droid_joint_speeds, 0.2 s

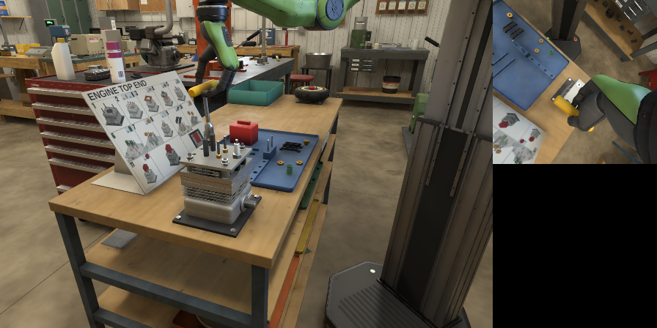R joints 50 -3 58 -108 -137, 642 -174 1110, 45 -37 -81, -60 54 -59, 14, tips 15 32 124, 21 61 124, 4 61 125, -12 60 122. Torso joints 924. Base. Camera 867 502 1240, -40 -82 -42, -90 44 -1

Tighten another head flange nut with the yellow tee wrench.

[0.00, 0.00, 0.01, 0.00, 0.00, 1.00, 0.000, 0.000, 0.000, 0.000, 0.000, 0.000, 0.000, 0.000, 0.000, 0.000, 0.000, 0.000, 0.000, 0.000, 0.000, 0.00]
